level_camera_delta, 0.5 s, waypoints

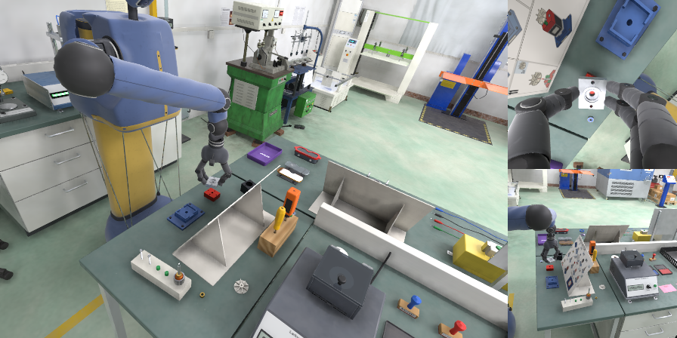R -69 714 914, 0 100 1, -99 -1 12, 43, tips 0 -34 176, 15 32 178, -15 32 178. Base. Camera 826, 9 57 82, 99 -15 0

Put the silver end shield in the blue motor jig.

R424513392500547501485t500512497i500492498m500490498 B500500500
